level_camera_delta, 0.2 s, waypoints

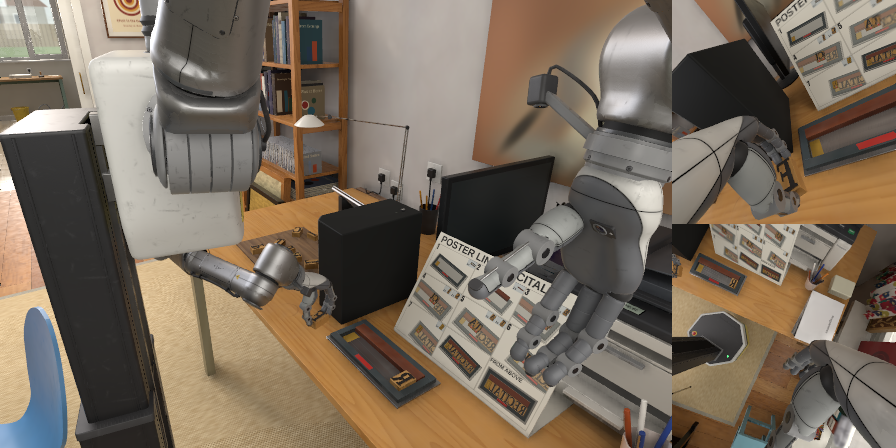R 146 224 307, -74 61 -28, 57 79 22, 104, tips 9 -10 133, 25 112 135, 7 113 135, -11 113 131. L -45 659 928, 4 100 5, -64 6 -77, 46, tips 13 -18 134, 25 -81 135, 7 -81 135, -11 -46 60. Base. Camera 750, 0 40 92, 100 0 0

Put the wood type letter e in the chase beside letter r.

R500500500500500500500t500500500i500500500m500500500r500500500 L542500462500511499485t500487498i500507499m500505498r500500500 B500500500
